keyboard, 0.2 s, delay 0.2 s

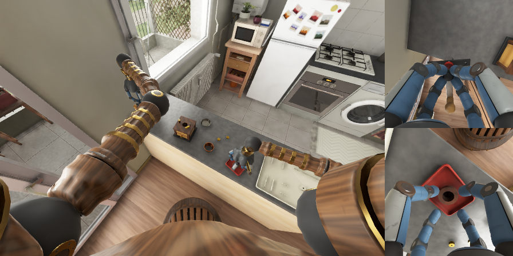R 311 902 320, 0 100 0, -74 0 68, 62, tips 0 -41 179, 40 0 179, 0 40 179, -41 0 179. L -380 693 726, 0 100 -1, 84 0 54, 17, tips 0 17 178, 18 0 178, 0 -20 179, -19 0 179. Base. Camera 1865, 0 83 56, 100 0 0

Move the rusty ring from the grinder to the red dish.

R> a15 r21 w12 L> x16 thumb 0 0 -1
